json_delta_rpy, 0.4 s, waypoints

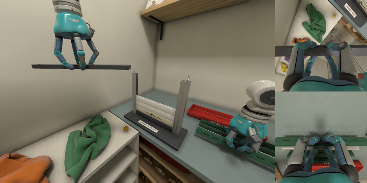R 338 -435 50, 2 0 -100, 99 -15 2, 11, tips 0 -13 122, 13 0 122, 0 12 122, -12 0 122. L 495 94 337, 0 -1 -100, 44 -90 1, 36, tips 0 25 122, 25 0 122, 0 -25 122, -24 0 122. Base. Head -12 21. Camera 167 -19 365, 91 -19 -36, -20 -98 0

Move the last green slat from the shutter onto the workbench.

{"right": {"position": {"x": 0.1, "y": -0.3, "z": -23.1}, "rotation": {"roll": 0.5, "pitch": -0.1, "yaw": 0.5}, "grip": 0.00, "thumb": {"thumb_x": 0.0, "thumb_y": 16.7, "thumb_z": -10.8}, "index": {"index_x": -26.0, "index_y": -1.0, "index_z": -18.0}, "middle": {"middle_x": 0.0, "middle_y": -24.8, "middle_z": -17.6}, "ring": {"ring_x": 25.0, "ring_y": -1.0, "ring_z": -17.0}}, "left": {"position": {"x": 0.1, "y": 0.0, "z": 0.6}, "grip": 0.17, "thumb": {"thumb_x": 0.0, "thumb_y": -20.5, "thumb_z": -10.3}, "index": {"index_x": -27.0, "index_y": 6.0, "index_z": -14.0}, "middle": {"middle_x": -3.0, "middle_y": 26.0, "middle_z": -13.0}, "ring": {"ring_x": 30.0, "ring_y": 6.0, "ring_z": -17.0}}}
